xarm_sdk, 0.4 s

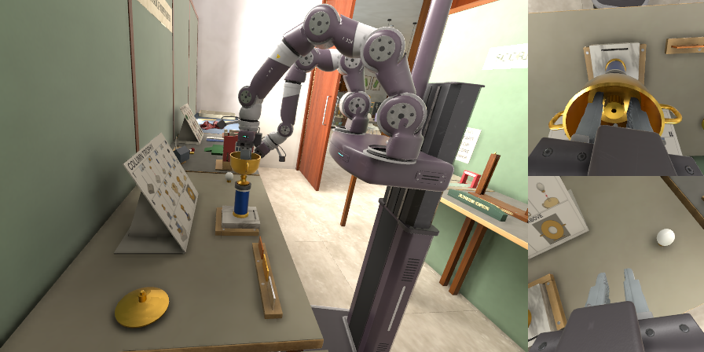R 459 -234 157, 65 -7 -75, -11 -99 0, 24. L 450 24 223, 0 0 -100, 6 100 0, 36. Base. Camera 389 858 484, -1 -94 -33, -99 -3 11
right.set_servo_cartesian([458.9, -234.2, 156.8, -179.9, -41.1, -6.1])
right.set_gripper_position(219)
left.set_servo_cartesian([449.7, 24.2, 223.2, 179.9, -0.1, 176.8])
left.set_gripper_position(322)
base.move(0.0, 0.0, 0.0)

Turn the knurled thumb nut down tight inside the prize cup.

right.set_servo_cartesian([459.1, -234.2, 156.7, -180.0, -41.0, -6.1])
left.set_servo_cartesian([449.6, 23.7, 222.7, 179.8, -0.1, 227.9])
base.move(0.0, -0.1, 0.0)
